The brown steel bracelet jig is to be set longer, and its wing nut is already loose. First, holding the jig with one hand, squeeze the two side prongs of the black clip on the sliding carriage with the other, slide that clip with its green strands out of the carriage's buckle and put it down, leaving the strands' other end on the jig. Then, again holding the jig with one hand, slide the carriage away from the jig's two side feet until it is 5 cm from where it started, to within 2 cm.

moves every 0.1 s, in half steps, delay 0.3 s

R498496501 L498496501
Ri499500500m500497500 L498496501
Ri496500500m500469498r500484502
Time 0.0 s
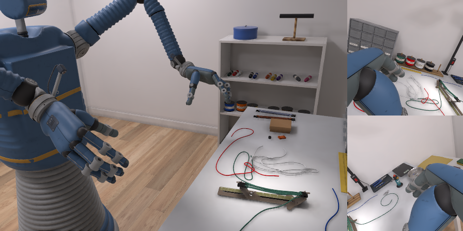C523 R453613454574562526528507404154t526483696i537667699m507668700r478668694e309512436 L536632608501562422402517512153t526517696i537333699m507332700r478331694e454510697

Ri493500499m501431477r500434490
Ri492500499m503416440r502407454
Ri494501499m503442434r504424417
Rm502477455r504467429
Ri499500500
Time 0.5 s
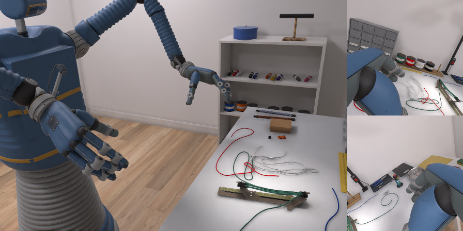C523 R453613455574562526528507404139t526483696i533666698m507628694r478639695e309511437 L536632608501562422402517512153t526517696i537333699m507332700r478331694e454510697

Rm501498490r500501490
Rm501499493
Li499500500m500503500
Li496500500m500531498r500517502
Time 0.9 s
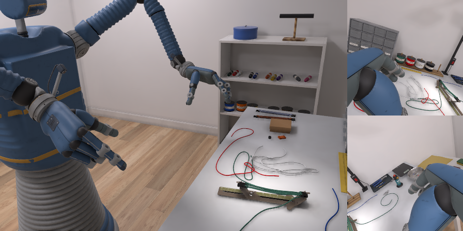C523 R453613455574562526528507404111t527482696i527668697m510571627r482564609e309511437 L536632608501562422402517512153t526517696i537333699m507332700r478331694e454510697

Li493500499m501569477r500566490
Li492500499m503584440r502592454
Li494499499m503558434r504575417
Lm502523455r504533429
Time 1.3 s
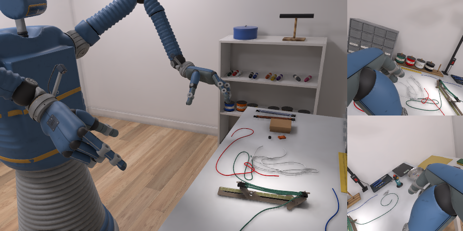C523 R453613454574562526528507404110t526482696i527667697m511570620r481565607e309511437 L536632608501562422402517512153t526517696i535333698m507343700r478336694e454510697

Li499500500
Lm501502490r500500490
Rt500501500i500499500 Lt500499500i500501500m501500493
R502498501496496499500t500509502i500491503 L498496494t500491502i500509503
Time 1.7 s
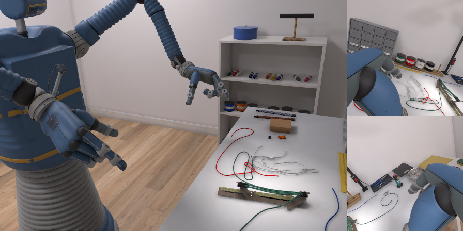C523 R453613455574562526528507404110t526482696i527667697m511570620r481565607e309512436 L536632608501562422402517512111t527518696i527332697m510429628r482436611e454510697

R509496502491490498500t500514502i500487502 L499494488t500486502i500513502m500500499
R518496503485484498500t500513501i500483501 L502494477t500487501i500517501
R524496505479478500500t500508500 L503492468i500511500
R531494508475474499500i499489500 L503492462502502501500i499511500
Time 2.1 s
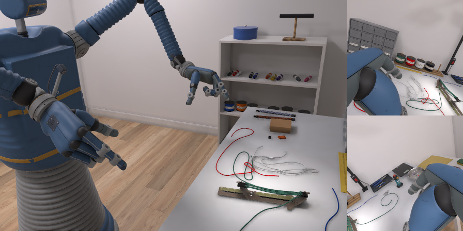C523 R454613455574562526529507404103t526487697i527662699m511570620r481565607e309512436 L536632607501562422402517512103t526513697i527338699m511430620r481436607e455510697

R536494510470468498500i499487500 L504492455t500500498i499506500
R543492511466466497500t500504498i500487500 L505490451502502501500t500496498i500504500
R547492511464462498500t500510500i500489500 L505490446502502501500t500490500i500502500
R551492512464462498500t500512500i500488500 L508488440t500497500i500504500m500500499r500500499
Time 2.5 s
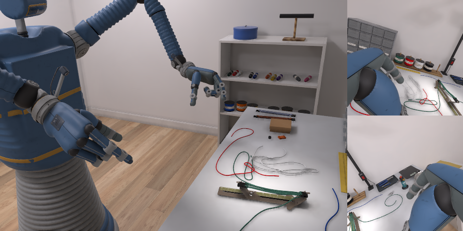C523 R458613455570565528540496408081t527499699i526643700m511570620r481565607e312512437 L537632603501562422402517512082t527501699i526356700m511430620r481436607e456510693

R556490513462462497500t500512500i500488500 L508488433502502501500t500490501i501513500m500500495r500499496
R561490516462460497500t500511500i500488500 L509488429t500499500i500501500m499500500r500500501
R566490520462460497500t500511500i501488500 L509486423501502502500t500490500i500505500m500500499r500500499
R571488521462460497500t500511500i501488500 L510488418t500500499i500493500m500500503r500500502
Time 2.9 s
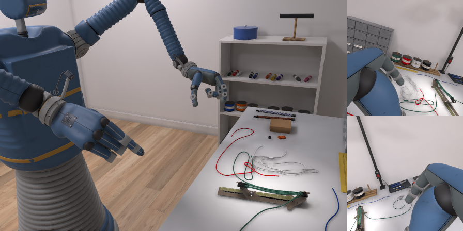C523 R465612457565570529557480420062t527510698i526626700m511570620r481565607e317512437 L538631594499563423402515514073t527495698i526361700m511430619r481435606e457509686

R573490523462460497500t500511500i501488500 L510486414501502502500r500500501
R576488524462462497500t500511500i501489500 L512486413
R576488524463462496500t500511500i501495500 L512486411502502501500
R576490526463462496500t500513500i500497500 L512484411
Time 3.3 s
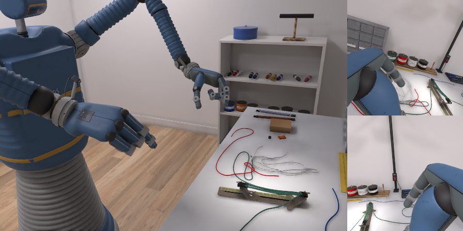C523 R474612459560575528570467437043t527522698i527613700m511569620r481565607e322513438 L540630584497564423402514515064t527488698i527365700m511430618r481435605e458509680

R576488526463460494500t500513500 L512484411e512510419
R576490526461460495500t500501500 L510486412502502501500e510512420
R576490526461460495500t500505498i501492498m500501498r500500498 L510486412e510514420
R577490528461462495500t500504500i500499500m500501500r500499500 L510486412
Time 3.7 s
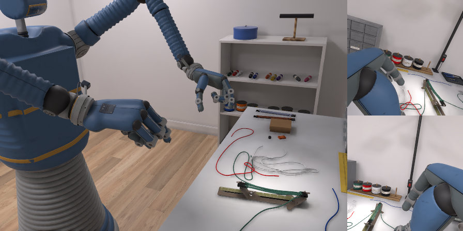C523 R487612463554581524582456464022t527539698i528604700m511569620r481565607e333516439 L542628569495564424402512517070t526491698i527360700m511430620r481435606e460509668

R577488530463462494500t500504500 L510486412502500499500
R575488530463462494500t500502501r500500501 L510486412502500499500
R575490530463460494500t500503499i501496499m499500500r500501499 L512486411
R575490530463460494500t500510498i501490498m500499495r500500496 L512486411501502502500
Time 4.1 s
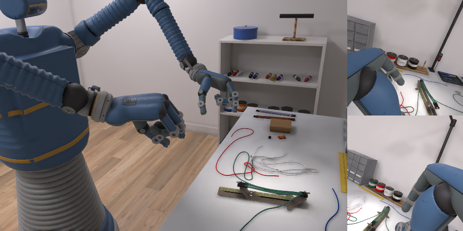C523 R499611466550585518587451493014t527545698i529600699m511570619r481564606e342522439 L544627555494565424402511518070t526491698i527360700m511430620r481435606e460509658

R573490531463462494500t500501500i500502500m500500501r500500501 L510488412
R573492529465462494500m500500502r500500502 L510488414501502502500
R570492532465462494500 L511486416
R568492532465460494500 L510486418502500499500
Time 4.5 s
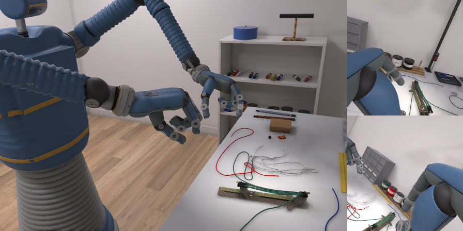C523 R511611471547588511585452522005t527551697i529595699m511570617r482565604e351534438 L546625541492566425402510519070t526491698i527360700m511430620r481435606e461512650

R564492534463460494500 L509488423502500499500
R560492535463460494500 L508488427e513542451
R556494534463462494500 L507490431500500500500e515546458
R549496534463462494500 L507490438500500500500e517548464
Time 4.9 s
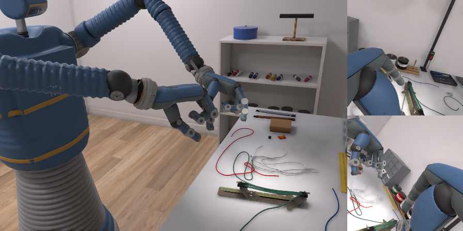C523 R522610474546589504577458548013t527548698i529602700m511570620r481565607e362546441 L548624528490566426402509520070t526491698i527360700m511430620r481435606e462515643

R545496533463462496500 L506492440501502502500e520554475
R540496532463462496500 L503492445e522556481
R538496531466464497500 L504490449
R533494528468468497500 L502494456500500500500
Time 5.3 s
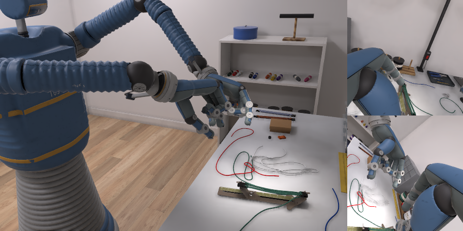C523 R531610478548588496563469571013t527548698i529602700m511570620r481565607e375552449 L549623517489567427403508521070t526491698i527360700m511430620r481435606e463519637

R529494527470472498500 L501494460
R522494525474476497500 L498494465500502500500
R519496522477478498500 L497494470
R513498517483484499500 L496494480500500500500
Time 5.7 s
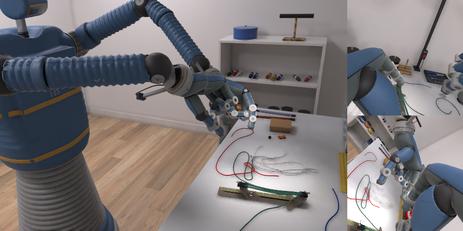C523 R537610482550586490547482586013t527548698i529602700m511570620r481565607e385553459 L550622509488568427403506523070t526491698i527360700m511430620r481435606e465524636

R505498511489490499500 L495496489
hold
L489498497
hold
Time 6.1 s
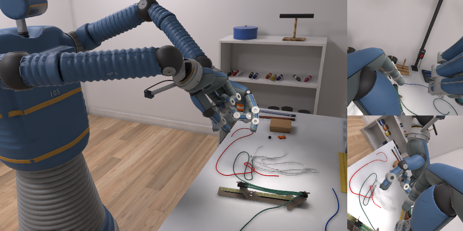C523 R541609485552584487537491592013t527548698i529602700m511570620r481565607e390553465 L551622504487568428403506523070t527491698i527360700m511430620r481435606e467528637

R496496501
R496496501
hold
R494500502 L487502499
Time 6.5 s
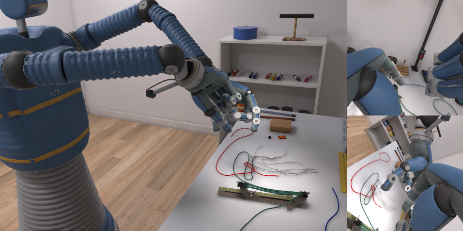C523 R541610485552584486536493593013t527548698i529602700m511570620r481565607e391553466 L551622504487568428403506523070t526491698i527360700m511430620r481435606e467528636

R494508502e520526527 L487510499e515546508
R494522502e522540527 L487524499e515562508
R494538502e522558527 L487542499e517580510
R497554503e522572525 L487558499e517590508
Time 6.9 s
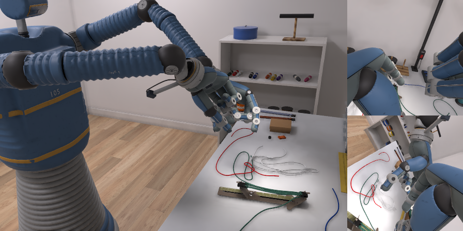C523 R541610485552584486536493593013t527548698i529602700m511570620r481565607e391553466 L551622504487568428403506523070t526491698i527360700m511430620r481435606e466528636

R497564503e519578524 L487568499e515592502
R496564501e519576524 L487566499e515592500
R494560502e519574524 L487562499e513592501
R494558500e519576524 L489560499e514594504
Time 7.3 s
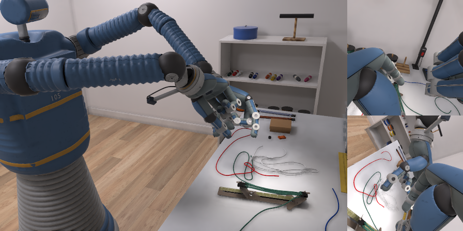C523 R541617485552584486536493593013t527548698i529602700m511570620r481565607e391560466 L551630504487568428403506523070t526491698i527360700m511430620r481435606e467535636

R494556502e519578524 L490558501e514596506
R494558502e520580525 L490560501e515598508
R496560501e520582525 L490562501e515598508
R494562502e519582524 L489564499e515598508
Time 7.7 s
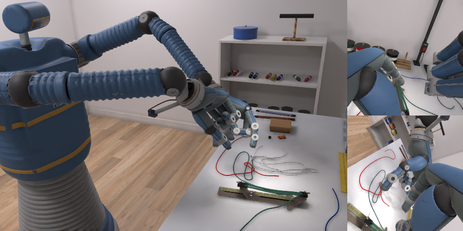C523 R541626485552584486536493593013t527548698i529602700m511570620r481565607e391567466 L551639504487568428403506523070t526491698i527360700m511430620r481435606e466542635

R494560502e519580524 L487562499e515596508
R494558502e519578524 L487560499e515596508
R496560501e519580524 L489562499e515596508
R496554501e519576524 L490558501e515594508
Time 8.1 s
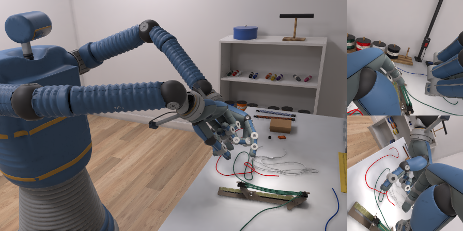C523 R541637485552584486536493593013t527548698i529602700m511570620r481565607e391579466 L551650504487568428403506523070t526491698i527360700m511430620r481435606e466554635

R497554503e519576524 L489556499e515594510
R496548501e519572524 L490550501e514590513
R494536502e520562525 L489538499e515582516
R494522502e519546524 Le515566515
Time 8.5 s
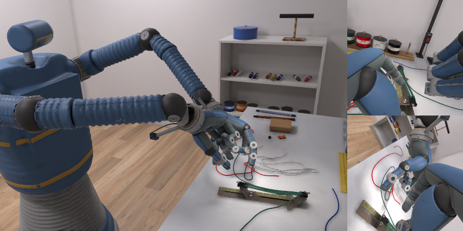C523 R541647485552584486536493593013t527548698i529602700m511570620r481565607e391589466 L551659504487568428403506523070t526491698i527360700m511430620r481435606e466564635

Re519528524 L489508499
hold
hold
hold
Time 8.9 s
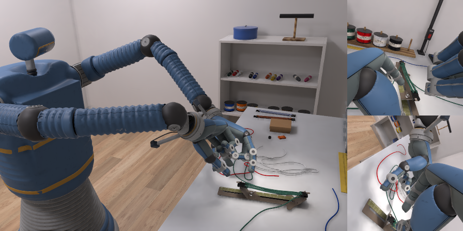C523 R541652485552584486536493593013t527548698i529602700m511570620r481565607e391595466 L551664504487568427403506523070t526491698i527360700m511430620r481435606e466570636

R496498501
hold
Rt500501500i500499500 L489500499
Rt500503500m500500499r500500499 L489512491
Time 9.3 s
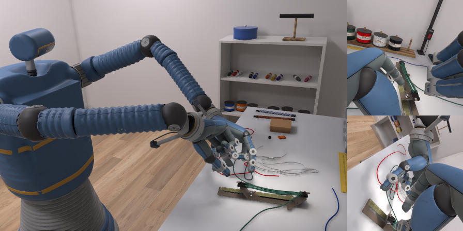C523 R541652485552584486536493593013t527548698i529602700m511570620r481565607e391594467 L551664504487568428403506523070t526491698i527360700m511430620r481435606e467570636

Rt500501500m500499500r500499500 L488528481
Rt500502500i500499500m500500499r500500499 L489548470e507554452
Rt499499500i499500500m500500501r500500501 L490562465e503560439
L494564471e500558434
L493560477499498498500e500558444
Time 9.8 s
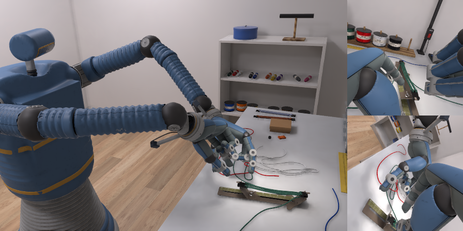C523 R541652485552584486536493593010t527549698i529601700m511570620r481564606e391594467 L550666502487568428403506523070t526491698i527360700m511430620r481435606e467572633

Rt500499500 L494552487e499550452
Rr500500499 L494540493e503546466
L493528498e503540476
Le505532488
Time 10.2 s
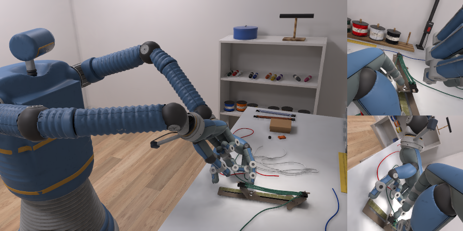C523 R541652485552584486536493593011t526549698i528601700m511570620r481565607e391594467 L550675498486568428403505523070t526491698i527360700m511430620r481435606e466577626

hold
Lt498495501i499502500
Lt498487501i499510500
Lt498487500i499511500
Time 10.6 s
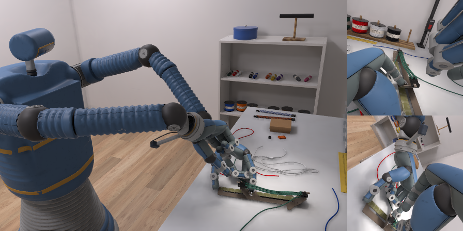C523 R541652485552584486536493593012t526548698i528601700m511570620r481565606e391594467 L550680497487567427403506523070t528491698i527360700m511430620r481435606e465579622

Lt498502500i499511500
Lt498501500i499500500
Lt498495500i500504500m500500497r500500498
Lt498489499i500508499m500501495r500500495
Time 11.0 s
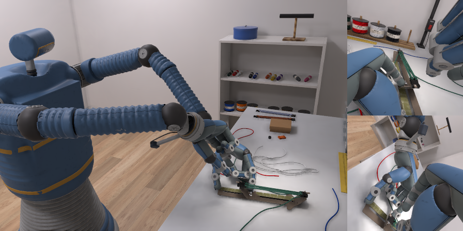C523 R541652485552584486536493593012t526548698i528601700m511570620r481565606e391595467 L550680497488567427403507522059t529483698i527367700m511430620r481435606e465579622

L490508501t498488499i500511499m500501495
Lt498487499i500512499m500500495r500500495
R497500503 L486508502t498489499i501513499m500500495r500500495
R500502506 L483508505m500500495r500499495
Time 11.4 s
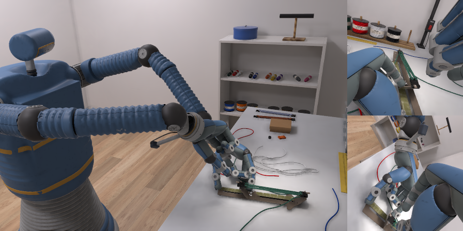C523 R541652485552584486536493593012t526548698i528601700m511570620r481565606e391595467 L551680497488567427403506522054t529480698i527370700m511431616r481435603e465579621

R503508510498502501500 L476508505t498488499m500500495r500499496
R506514513 L471508506i500513499m501500495r500499496
R508518514 L465508508t497491499m501500495r500499496
R509522516 L462508511m500499496r500499496
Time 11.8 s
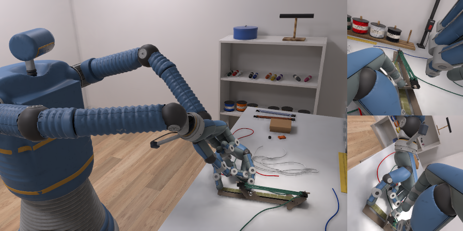C523 R541652485552584486536493593012t526548698i528601700m511570620r481565606e392595467 L550680497488567427403506522050t530477698i528371700m511431610r481435597e465578621

R511526516498502499500 L459508510
R509528516 L460508512m500498497r500498498
R509530516 L463508509
R508528514498502499500 L467508508
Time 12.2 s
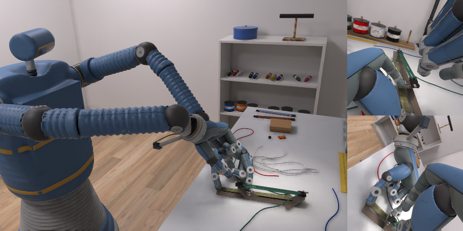C523 R543655487552584485536494593012t526548698i528601700m511570620r481565606e394596470 L547680498488567427403507522049t529474698i527369700m511430603r481433592e461573618

R505526511
R503526510 L480508504
R500522506498502501500 L488508501
R497518505 L494508500
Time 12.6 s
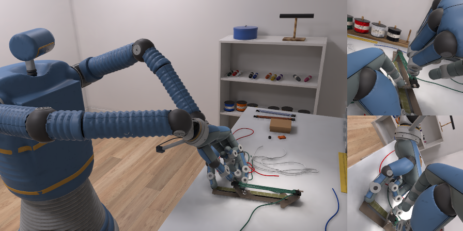C523 R545660489552584484537495593012t526548698i528601700m511570620r481565606e396599472 L544680499489567427403507522050t529474698i527369700m511428601r481431590e459570616

R497510503 L496508499
hold
L494508500502500499500
hold
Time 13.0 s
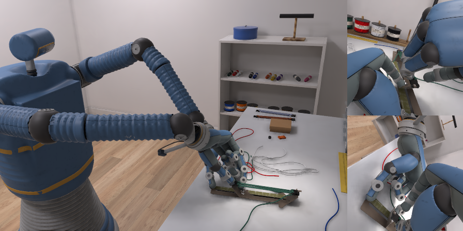C523 R546664490551584483538496592012t526548698i528601700m511570620r481565606e396600472 L543680499488567427403507522050t529475698i527369699m511428601r481431590e459570616

hold
hold
hold
L492508502
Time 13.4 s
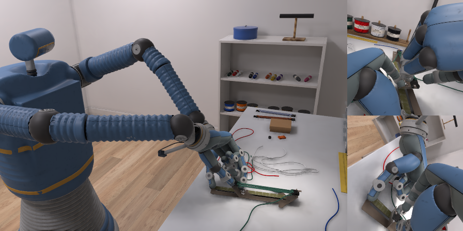C523 R546665490551584482538496592012t526548698i528601700m511570620r481565606e396600473 L544680499489568427403507522051t529477698i527371699m511428601r481431590e459571616

hold
hold
R494492502
R493492504
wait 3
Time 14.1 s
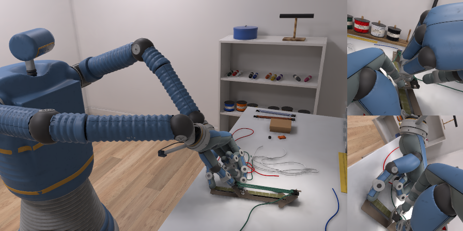C523 R546665490551584482538496592012t526548698i528601700m511570620r481565606e396600473 L544680499489568427403507522051t529477698i527371699m511428601r481431590e459570616

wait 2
R498506499
R499516498500498500500
R501526498500496500500
R500528500499494498500
R500524500
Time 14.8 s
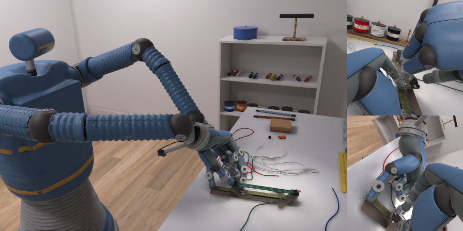C523 R546665490551584482538496592012t526548698i528601700m511570620r481565606e396600473 L544680499488568427403507522051t529477698i527371699m511428601r481431590e459570616

R496518501
R496508501500498500500
hold
hold
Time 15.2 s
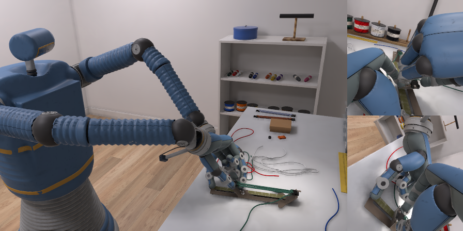C523 R547669490552584484536496593012t526548698i528601700m511570620r481565606e397603474 L544680499488568427403507522051t529477698i527371699m511428601r481431590e459570616

R494498502t500504500i500497500
Ri500496500
Rt500501500
Rt500498500i500495500
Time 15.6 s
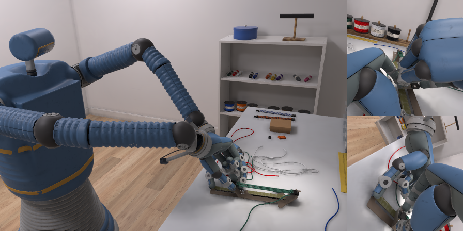C523 R547670490552584485535496594012t526548698i528601700m511570620r481565606e398605475 L543680499488568427403507522051t529477698i527372699m511428601r481431590e459570616

Ri501495500m500500499
Ri501495500
Rt501506499i501495498
Rt502516496i502486495m500500496r500501496
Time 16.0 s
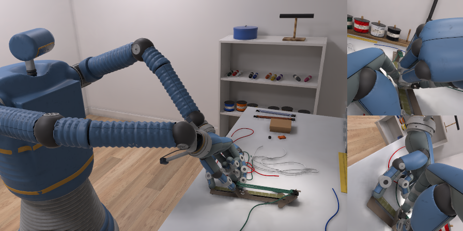C523 R547670490552584485535496594009t526549698i529598700m511570620r481565606e398605475 L543680499488568427403507522051t529477698i527372699m511428601r481431590e459570616

Rt503524493i504478492m500499495r500500495
Rt503523493i504477492m500499495r500500495
R494498502m500500495r500500495
R494500502i504477492m500500495r500501495
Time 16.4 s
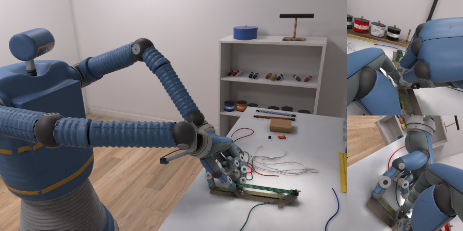C523 R547670490552584484535496594003t526553697i529594699m511570616r481565603e398605475 L543680499488568427403507522052t529478698i527372699m511428601r481431590e459570616

Rm500500495r500501496
Rm500500495r500501496
R494502502m500500495r500501496
Rm500500495r500501496
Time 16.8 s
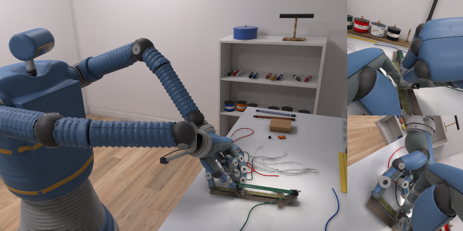C523 R547670490552584484535496594002t526554697i530594699m511570610r481566597e398605475 L543680499488568427403507522052t529478698i527372699m511428601r481431590e459571616

hold
R492504500m500501497r500502497
R492506500502500499500
R492506500506500498500m500502498
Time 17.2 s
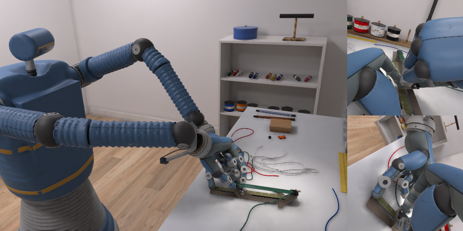C523 R547670490552584484535496593002t526554697i531594699m511570604r481567592e398605475 L543680499488568427403507522052t529478698i527372699m511428601r481431590e459571616

R491508498509500495500
R489512499510498497500
R489514499508498498500
R490514501506498498500
